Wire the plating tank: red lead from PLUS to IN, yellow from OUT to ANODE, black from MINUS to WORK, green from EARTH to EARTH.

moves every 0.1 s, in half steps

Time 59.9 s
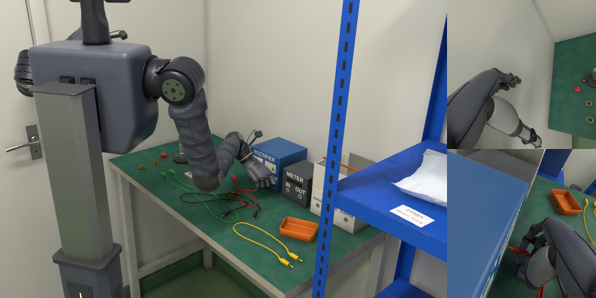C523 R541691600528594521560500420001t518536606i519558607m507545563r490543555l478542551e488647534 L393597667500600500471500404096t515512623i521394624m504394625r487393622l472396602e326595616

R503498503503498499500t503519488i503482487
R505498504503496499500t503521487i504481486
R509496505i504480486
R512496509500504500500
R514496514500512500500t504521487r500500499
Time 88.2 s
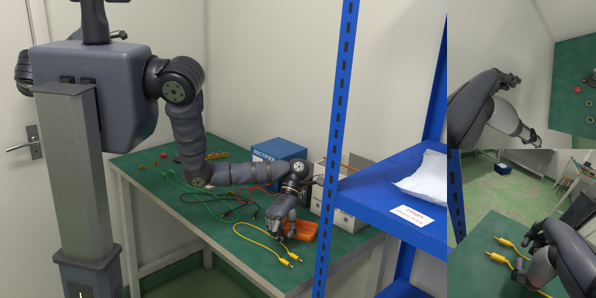C523 R546687508511595471424489436010t517529607i518565608m506544574r490540566l478540559e480646540 L393598667500600500471500404096t515512623i521394624m504394625r487393622l472396602e326595616

R506506494
R515514488
R524524481e523494508
R530532477501498498500e529490521
R524536481e524490521
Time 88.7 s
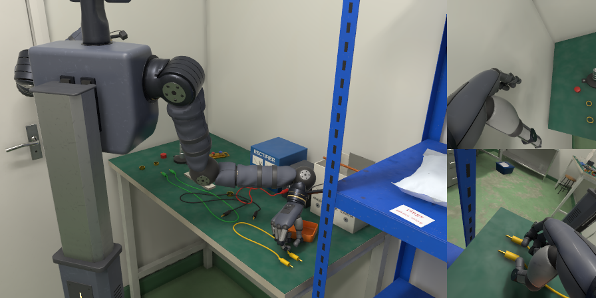C523 R551693503512595471424490435010t517529607i518565608m506544574r490540566l478540559e485645542 L393598667500600500471500404096t515512623i521394624m504394625r487393622l472396602e326595616

R512534490e516494510
R503528497
R500522500
R500516500
R500510500
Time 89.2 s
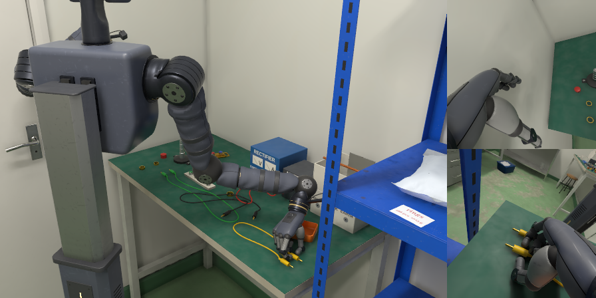C523 R552699503512595471424490435010t517530606i518565608m506544574r490540566l478540559e487644542 L393598667500600500471500404096t515512623i521394624m504394625r487393622l472396602e326595616

R500508500
hold
Rt500499501
hold
hold
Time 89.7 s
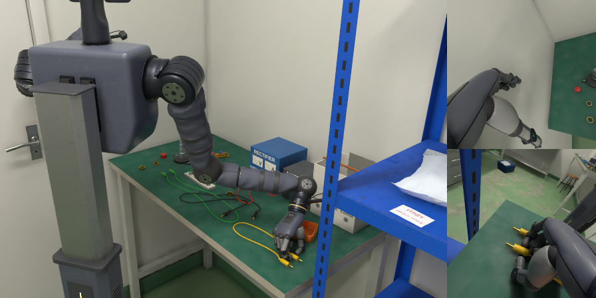C523 R552699503513595471425491435009t517530605i518565608m506544574r490540566l478540559e487644543 L393598667500600500471500404096t515512623i521394624m504394625r487393622l472396602e326595616

R499504497506500494500t500501501i500497499m500500499
R499504497511500487500t501505499i501494497m500500497r500500498l501500498
R499502497507500492500t501510497i502490495r500500497
Rt501514494i502487493m500500497r500500497l501500497
Rt501509496i501491496m500500497r500500497
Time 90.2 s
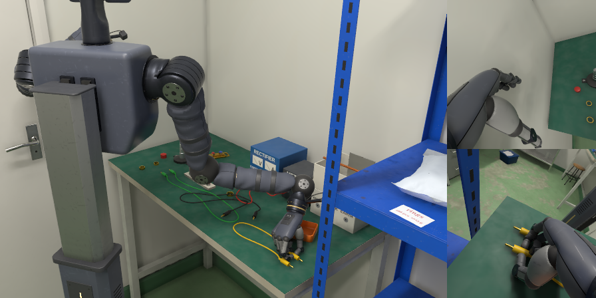C523 R552700503518596477424498435000t518536604i519559605m507544571r490540563l479540557e485645543 L393598667500600500471500404096t515512623i521394624m504394625r487393622l472396602e326595616

Rt500507498i501493498m500500497r500500497l500500498
R500498500m500500497r500500497l500500498
R500494500t501508496i502491496m500500497r500500497l500501498
R500488500t501509495i502490495m500500497r500501497l500501498
R500480500t501510495i502489495m500500497l500501498
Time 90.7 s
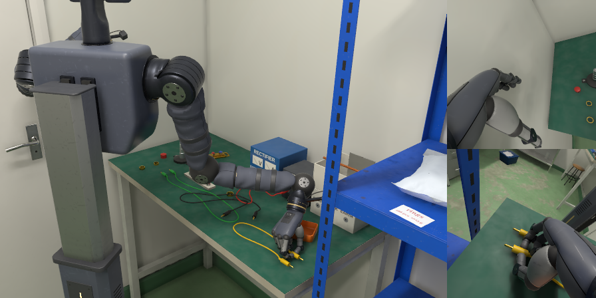C523 R552698503518596477424498435000t518536605i519558607m507544566r490540558l479541553e485645543 L393598667500600500471500404096t515512623i521394624m504394625r487393622l472396602e326595616

R500460500m500500497r500501498l500501498
R500438500t501511495i502489494m500501498l500501498e498492523
R500420500t501511494r499501499e505486534
R499412502500500500500t501512494i502488493m500501499e510480542
R500414500t501513493i502486492r500502499e516472550
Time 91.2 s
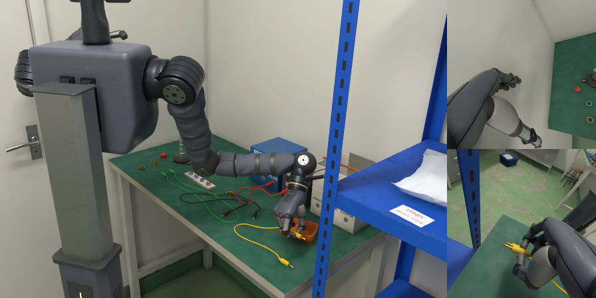C523 R553678503518596477424499435000t518536605i519558607m507545563r490541557l478542551e485642550 L393598667500600500471500404096t515512623i521394624m504394625r487393622l472396602e326595616

R500424500e520468552
R500444500e517474540
R501466498e512482526
R501484498
hold
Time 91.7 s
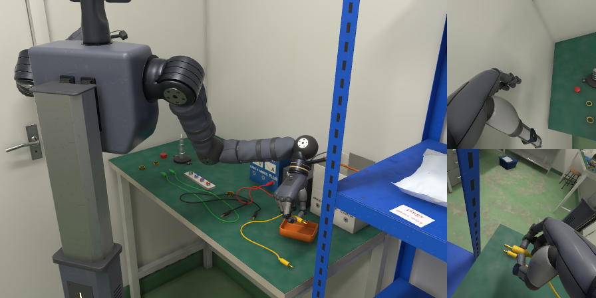C523 R552667503518596477424499435000t518536606i519558607m507545562r490543556l478542551e489636559 L393598667500600500471500404096t515512623i521394624m504394625r487393622l472396602e326595616

hold
hold
Re497514480
Re494526457
Re493530449
R501500498e496528447
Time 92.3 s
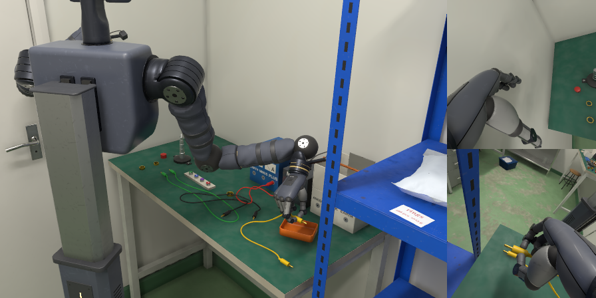C523 R552667503518595477424498435000t518536606i519558607m507545562r490543556l478542551e488640552 L393598667500600500471500404096t515512623i521394624m504394625r487393622l472396602e326595616

R501498504500496500500e491520461
R498496518503490499500e484508486
R495492537503478497500e468506495
R492488559501464496500e452512487
R491486573502456494500e444514480
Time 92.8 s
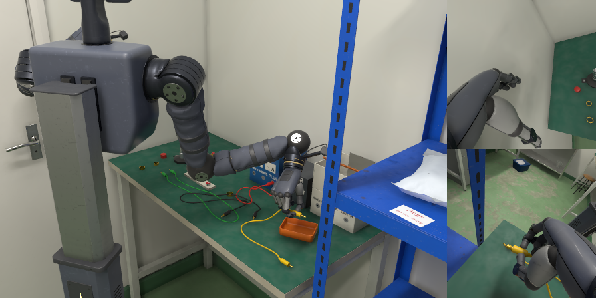C523 R552665511524595481436500423000t518536606i519558607m507545562r490543556l478542551e480644546 L394598667500600500471500404096t515512623i521394624m504394625r487393622l472396602e326595616

R491488579504452495500e447514475
R492492582506450496500e455514467
R494496583506448496500e464512459
R494498583506448496500e475512453
R493502585508448496500e489512447
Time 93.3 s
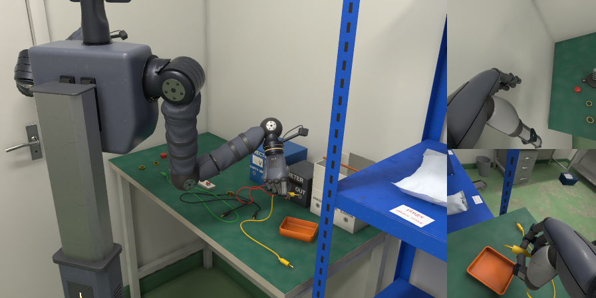C523 R550663535533594499479506402000t518536606i519558607m507545562r490543556l478542551e469648536 L393598667500600500471500404096t515512623i521394624m504394625r487393622l472396602e326595616

R493508585507448498500e503512444
R494512581507450498500e515510440
R496522577509450499500e525508437
R500534570509448499500e524506439
R504546554506452500500e510502448
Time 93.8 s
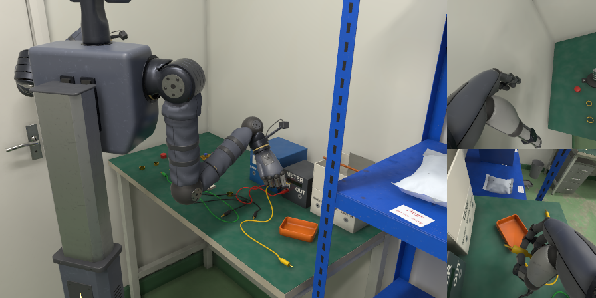C523 R548668558529593521528512405000t518536606i519558607m507545562r490543556l478542551e473650519 L393598667500600500471500404096t515512623i521394624m504394625r487393622l472396602e326595616

R507556532506458500500e499500455
R509560516506464500500e496500452
R512560507506470500500e515498442
R515552505504474499500e535494438
R519542507504480501500e545490450
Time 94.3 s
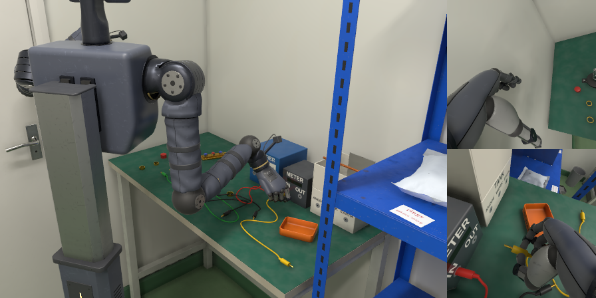C523 R549684564520592533557516420000t518536606i519558607m507545562r490543556l478542551e476650505 L393598667500600500471500404096t515512623i521394624m504394625r487393622l472396602e326595616

R518528509504486501500e541492468
R514512507e531494484
R509502505e521496495
hold
hold
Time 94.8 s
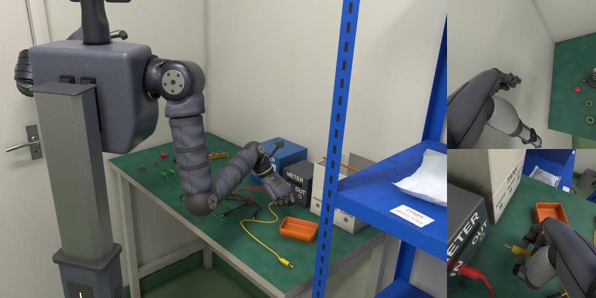C523 R552688566518592535562518424000t518536606i519558607m507545562r490543556l478542551e484648501 L393598667500600500471500404096t515512623i521394624m504394625r487393622l472396602e326595616

hold
hold
R500500500
R501502503
R507504505e516498502
R516510510497502501500e526498509
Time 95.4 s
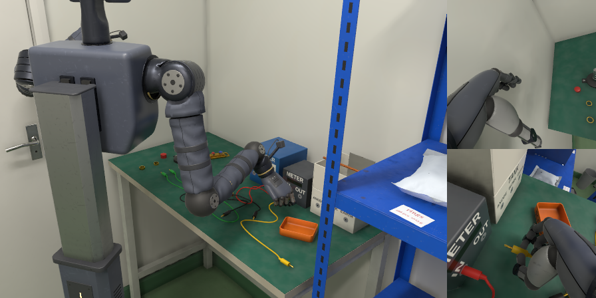C523 R553689566518592535562517423000t518536606i519558607m507545562r490543556l478542551e485648501 L393598667500600500471500404096t515512623i521394624m504394625r487393622l472396602e326595616

R524516515497504501500e525500524
R529516521499504502500
R527510520
R520504516500502500500
R511500510
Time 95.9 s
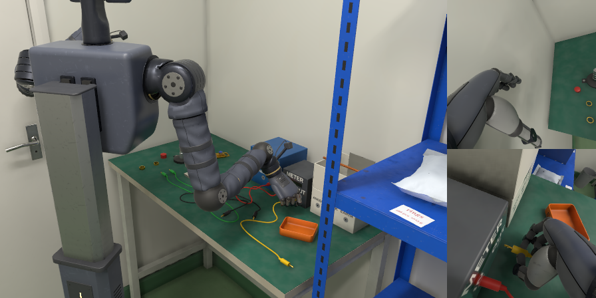C523 R560692571517593534559517421000t518536606i519558607m507545562r490543556l478542551e490648508 L393598667500600500471500404096t515512623i521394624m504394625r487393622l472396602e326595616

R505500504
hold
R502500501
hold
hold
R502500501
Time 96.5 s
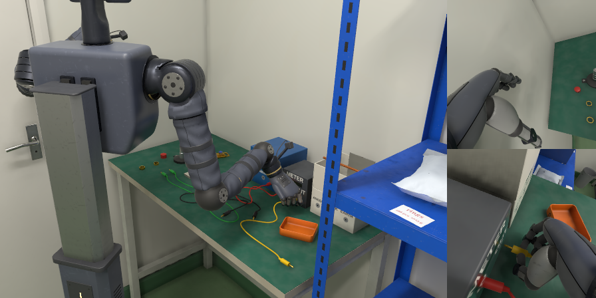C523 R561692572518592534559517421000t518536606i519558607m507545562r490543556l478542551e491648509 L393598667500600500471500404096t515512623i521394624m504394625r487393622l472396602e326595616

R503498503
R507498505
R509500505
R510500508
R510500508t502513494i502486491
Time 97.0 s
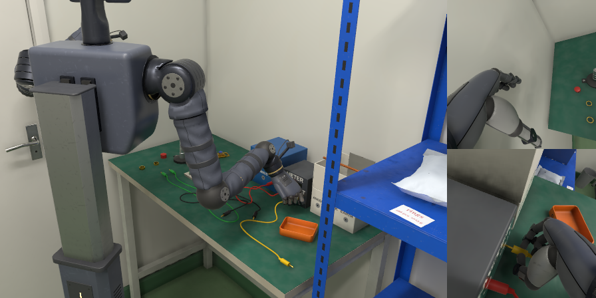C523 R562691573518592534559517421000t518536606i519558607m507545562r490543556l478542551e492648511 L393598667500600500471500404096t515512623i521394624m504394625r487393622l472396602e326595616

hold
hold
hold
hold
R504498506500496500500t503516491i501484488r499500500
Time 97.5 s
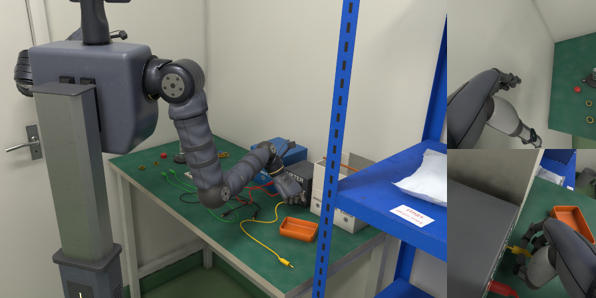C523 R563692573518593534559517421000t517536606i521558607m507545562r490543556l478542551e493648511 L393598667500600500471500404096t515512623i521394624m504394625r487393622l472396602e326595616

R506496506t504519488i502481485
R511494510503502499500t504520488
R516494514501508498500t504521488i503480485
R517498517497516501500
R520496520497522501500
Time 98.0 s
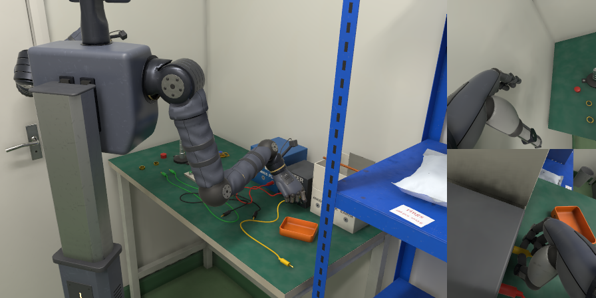C523 R565691575519593532555517418000t516537606i519558607m507545562r490543556l478542551e494648515 L393597667500600500471500404096t515512623i521394624m504394625r487393622l472396602e326595616

R525498520497524503500
R527498520499524502500t505521487i504480487
R529498521500518500500
R527500520500510500500
R524500517500504500500
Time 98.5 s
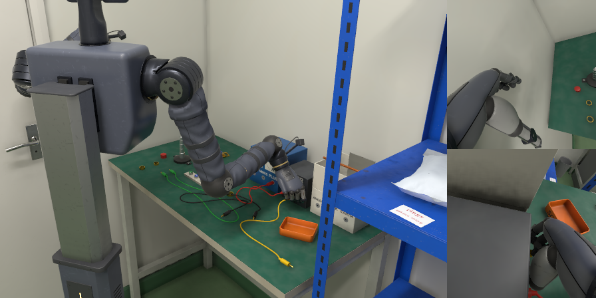C523 R567691577522594526539516409000t510539604i518558607m507545562r490543556l478542551e496646525 L392597667500600500471500404096t515512623i521394624m504394625r487393622l472396602e326595616

hold
hold
R524500517500504500500
R527500520500506500500
R527498520501504498500
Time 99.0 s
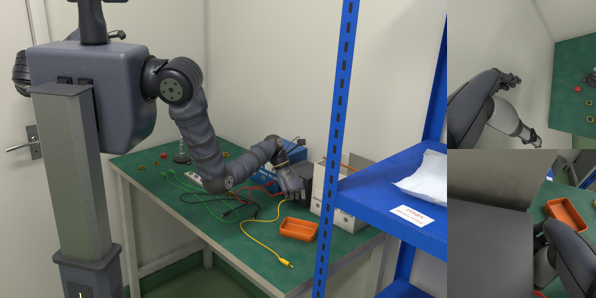C523 R567691577522594525535516408000t508539604i518558607m507545562r490543556l478542551e496646527 L392597666500600500471500404096t515512623i521394624m504394625r487393622l472396602e326595616

hold
hold
hold
R517498512503488499500e511498487
R511498506505478498500
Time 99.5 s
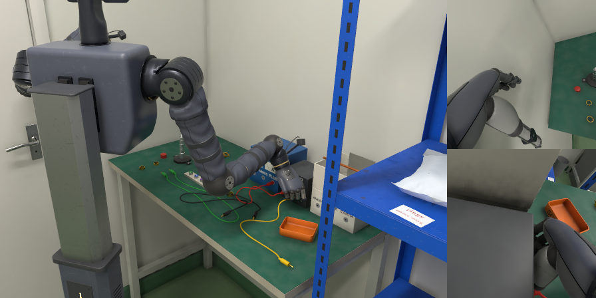C523 R567691577522594527539516410000t509539604i518558607m507545562r490543556l478542551e497646526 L393597667500600500471500404096t515512623i521394624m504394625r487393622l472396602e326595616

R504500501505474498500
R499500497503474497500
R496500494504470495500
R494500494503468497500
R492500493503480499500
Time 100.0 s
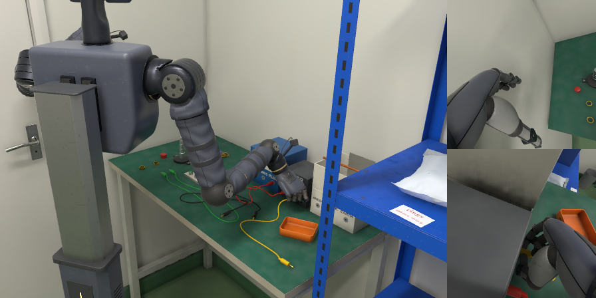C523 R566691576517592535562518423000t514538605i519558608m507545562r490543556l478542551e495647514 L393598667500600500471500404096t515512623i521394624m504394625r487393622l472396602e326595616

R492500493 L501500498
R495500496t504520486i504479485
R497500497 L498500499
hold
hold
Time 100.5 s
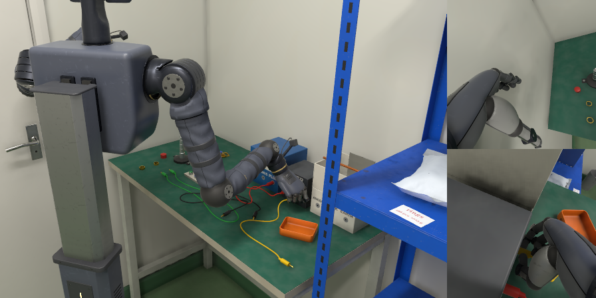C523 R566691576517592536562518424000t514538605i519558608m507545562r490543556l478542551e495647512 L394598667500600500471500404096t515512623i521394624m504394625r487393622l472396602e326595616

R497500497t502511494i502488493
Rt500501500i500499500
R496500499t500499500i499501500 L496498499
R498500499t500497500i499502499
Rt500497499i499503499
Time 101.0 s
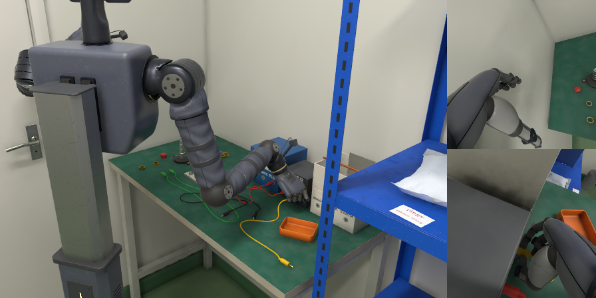C523 R566691576517592535562518424003t515535606i520561608m507545562r490543556l478542551e495647512 L393598667500600500471500404096t515512623i521394624m504394625r487393622l472396602e326595616

Rt500494500i499505499m500499503r500499502l500499501
Rt501494501i498504500m500499506r501497503l500500503
Rt502496501r500498506l500499503
Rm500500506r500499504l501498506
Rt502500500m500500506r500500503
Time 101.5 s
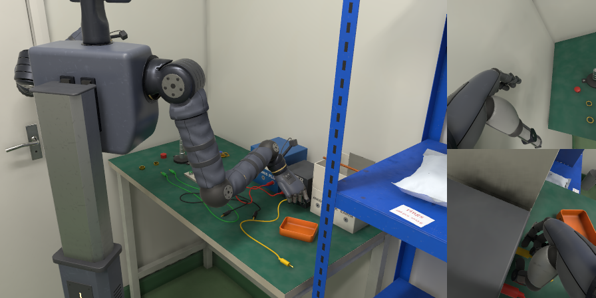C523 R565691576517592535562518424011t516529606i518565608m507544570r490540562l478540556e495647512 L393598667500600500471500404096t515512623i521394624m504394625r487393622l472396602e326595616

R500496500r500500502l500500503
R499488497r500500502l500500502
R495474496r500500502
R490456492498500499500m500500501r500500502
R478438484497500497500r500500502e500498481
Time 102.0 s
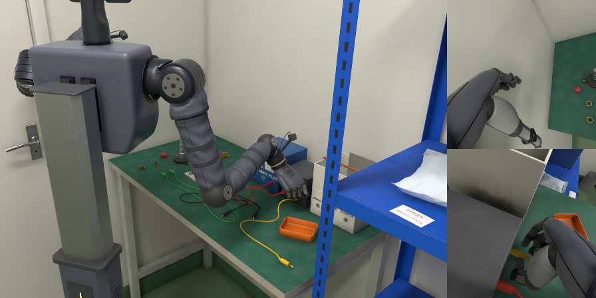C523 R564683574518592535562517424011t518529606i518565608m507544574r490540565l478539559e494647511 L393598667500600500471500404096t515512623i521394624m504394625r487393622l472396602e326595616

R462424469495500496500e496498469
R452418462493500495500e490500469
R450418461493500495500e491500473
R456432467493500495500e495498479
R471454479495500496500e492500493
